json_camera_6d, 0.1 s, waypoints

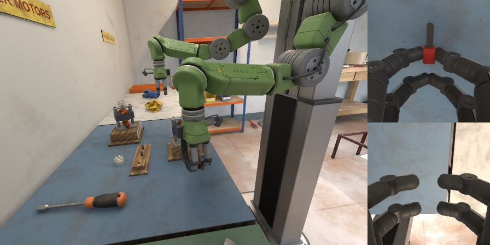R -118 -151 916, 6 93 37, -13 -36 92, 18, tips 18 -17 131, 18 17 130, -18 17 131, -18 -17 131. L 34 127 490, 6 93 36, 39 31 -87, 7, tips 18 11 145, 18 -12 145, -18 -4 145, -18 5 145. Base. Camera 1174, -6 -93 -37
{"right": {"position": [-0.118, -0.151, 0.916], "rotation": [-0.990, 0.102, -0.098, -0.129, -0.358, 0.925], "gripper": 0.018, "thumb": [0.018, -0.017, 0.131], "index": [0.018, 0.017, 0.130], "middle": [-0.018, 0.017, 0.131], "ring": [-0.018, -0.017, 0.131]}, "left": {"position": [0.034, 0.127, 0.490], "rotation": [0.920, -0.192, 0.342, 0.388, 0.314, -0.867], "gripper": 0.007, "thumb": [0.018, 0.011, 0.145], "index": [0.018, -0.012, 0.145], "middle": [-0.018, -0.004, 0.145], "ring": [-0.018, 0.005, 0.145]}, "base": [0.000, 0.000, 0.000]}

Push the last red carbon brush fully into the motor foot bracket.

{"right": {"position": [-0.118, -0.151, 0.917], "rotation": [-0.991, 0.100, -0.086, -0.117, -0.361, 0.925], "gripper": 0.019, "thumb": [0.018, -0.017, 0.131], "index": [0.018, 0.018, 0.130], "middle": [-0.018, 0.018, 0.130], "ring": [-0.018, -0.017, 0.130]}, "left": {"position": [0.024, 0.103, 0.514], "rotation": [0.560, -0.335, 0.758, 0.826, 0.158, -0.541], "gripper": 0.000, "thumb": [0.018, -0.020, 0.126], "index": [0.018, 0.032, 0.113], "middle": [-0.018, 0.036, 0.111], "ring": [-0.018, -0.036, 0.111]}, "base": [0.000, 0.000, 0.000]}
